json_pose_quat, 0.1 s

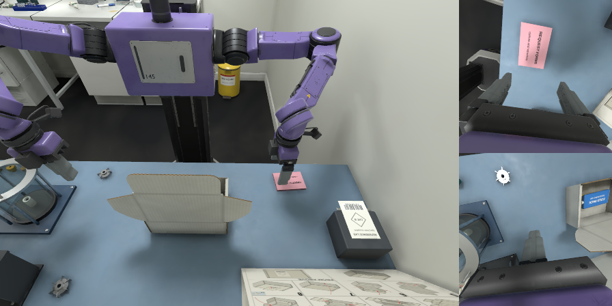R 522 -191 191, 0 22 -97, 1 97 22, 0. L 427 384 101, 1 0 -100, 100 5 1, 94. Base. Camera 876 211 655, -68 2 -73, 1 100 2
{"right": {"position": [0.522, -0.191, 0.191], "rotation": [0.000, 0.006, 0.994, 0.112], "gripper": 0.000}, "left": {"position": [0.427, 0.384, 0.101], "rotation": [0.004, 0.688, 0.726, 0.001], "gripper": 0.094}, "base": [0.000, 0.000, 0.000]}

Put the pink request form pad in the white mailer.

{"left": {"position": [0.410, 0.435, 0.070], "rotation": [0.000, 0.684, 0.730, 0.003]}}
